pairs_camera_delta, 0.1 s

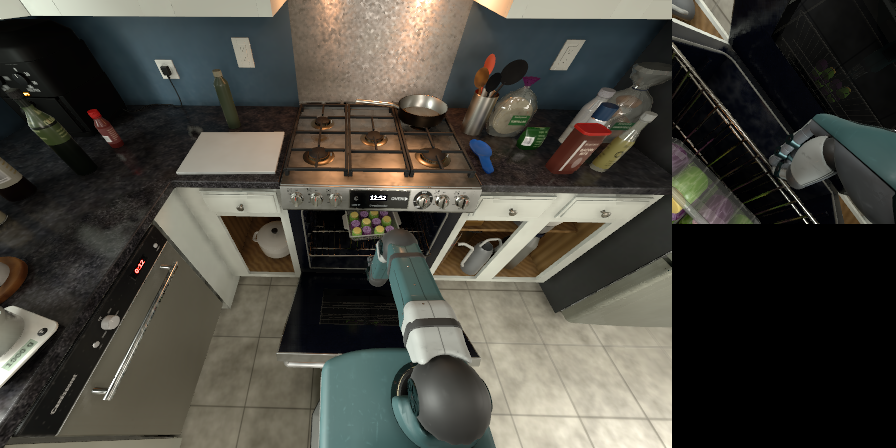R 170 170 1214, -10 -61 79, 11 78 62, 0, tips 15 42 123, 25 50 125, 5 51 125. Base. Head 0 50. Camera 1539, 0 -64 -77

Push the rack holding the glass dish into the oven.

position x=-2 y=-38 z=+28 thumb thumb_x=+1 thumb_y=+2 thumb_z=-1 index index_x=+0 index_y=+1 index_z=+0 middle middle_x=+1 middle_y=-1 middle_z=+0
